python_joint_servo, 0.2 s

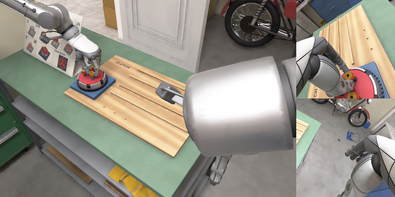R joints 81 93 -57 115 -93 75 -135, 534 -318 304, 0 0 -100, 100 0 0, 104, tips 9 -10 133, 25 112 135, 7 113 135, -11 113 131. L joints 103 82 -118 118 119 -25 -30, 570 301 96, 0 1 -100, -47 88 1, 8, tips 16 -34 134, 17 -68 136, 7 -48 68, -11 -47 60. Torso joints 587. Camera 283 -391 659, 45 55 -71, 76 -65 -2
right.servo_j([1.422, 1.630, -0.988, 2.009, -1.628, 1.307, -2.355])
right.gripper.move(0.104)
right.move_thumb(0.009, -0.010, 0.133)
right.move_index(0.025, 0.112, 0.135)
right.move_middle(0.007, 0.113, 0.135)
right.move_ring(-0.011, 0.113, 0.131)
left.servo_j([1.798, 1.438, -2.064, 2.064, 2.083, -0.443, -0.527])
left.gripper.move(0.008)
left.move_thumb(0.016, -0.034, 0.134)
left.move_index(0.017, -0.068, 0.136)
left.move_middle(0.007, -0.048, 0.068)
left.move_ring(-0.011, -0.047, 0.060)
torso.move(0.587)

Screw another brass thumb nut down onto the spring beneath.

right.servo_j([1.422, 1.629, -0.988, 2.008, -1.628, 1.308, -2.356])
left.servo_j([1.904, 1.425, -2.239, 2.124, 1.886, -0.305, -0.247])
left.gripper.move(0.013)
left.move_thumb(0.015, -0.030, 0.134)
left.move_index(0.016, -0.071, 0.135)
